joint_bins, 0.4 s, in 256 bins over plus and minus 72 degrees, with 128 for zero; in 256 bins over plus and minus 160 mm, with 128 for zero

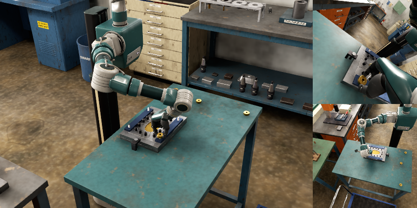R joints 101 56 -115 80 -64 108 29, 456 -348 62, 0 -1 -100, -99 13 0, 11, tips 14 28 124, 15 63 126, 7 45 63, -10 43 56, -22 42 51. Torso joints 649. Base. Camera 1051 -1426 993, -42 74 -53, 88 48 -3

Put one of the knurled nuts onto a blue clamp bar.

125 147 134 131 150 98 194 0 128 128 128 128 128 128 128 128 128 128 128 128 128 128 128 128 128 128 128
